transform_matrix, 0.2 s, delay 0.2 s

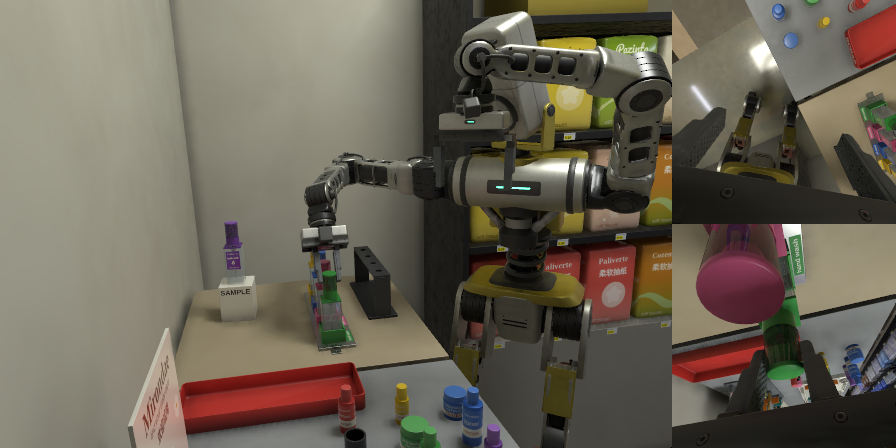R 343 -363 983, 42 35 -83, -64 77 0, 32. L 403 -9 1237, 0 0 -100, 0 -100 0, 110. Base. Camera 1290 244 1395, -83 -51 -24, -51 86 -5
right matrix: -0.641 -0.639 0.425 0.343 -0.532 0.769 0.355 -0.363 -0.553 0.002 -0.833 0.983; gripper: 0.032
left matrix: 1.000 0.000 0.000 0.403 0.000 -1.000 -0.001 -0.009 0.000 0.001 -1.000 1.237; gripper: 0.110
base: 0.000 0.000 0.000

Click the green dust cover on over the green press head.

right matrix: -0.641 -0.639 0.425 0.343 -0.532 0.769 0.355 -0.362 -0.553 0.002 -0.833 1.002; gripper: 0.053
left matrix: 1.000 0.000 0.000 0.404 0.000 -1.000 0.000 -0.010 0.000 0.000 -1.000 1.237
